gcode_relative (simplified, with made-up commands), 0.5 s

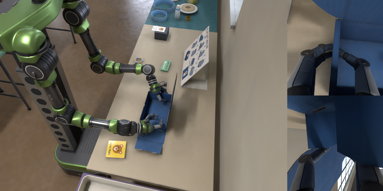R 609 -91 80, 55 78 -30, -83 55 -8, 21, tips 0 -20 145, 12 19 146, -12 18 146. L 632 114 36, 60 -3 -80, -6 -100 -1, 6, tips 0 11 141, 12 -12 144, -12 -12 144. Base. Camera 671 -911 1243, -12 64 -75, 99 17 -1

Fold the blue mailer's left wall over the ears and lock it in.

T1 G91 G1 X0.0 Y0.0 Z0.0 A0.0 B0.0 C0.0 S24.2
T2 G91 G1 X0.5 Y1.1 Z3.8 A0.0 B0.0 C0.0 S0.0
T2 M100 (thumb) 0.0 6.9 4.8
T2 M100 (index) 0.0 -3.2 2.6
T2 M100 (middle) 0.0 -3.5 1.7
